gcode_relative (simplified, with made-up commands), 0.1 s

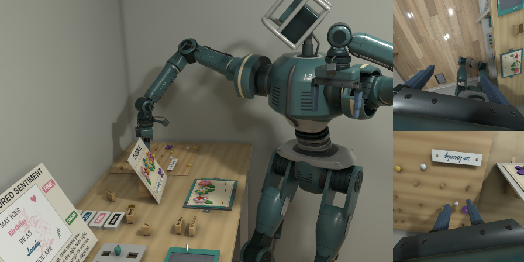R 272 -599 74, 0 -1 -100, 65 76 -1, 37. L 319 239 408, 0 0 -100, 0 -100 0, 110. Base. Camera 1506 762 790, -71 -62 -33, -65 76 -4

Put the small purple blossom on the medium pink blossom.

T1 G91 G1 X11.2 Y-3.9 Z-4.5 A0.0 B0.1 C4.1 S37.1
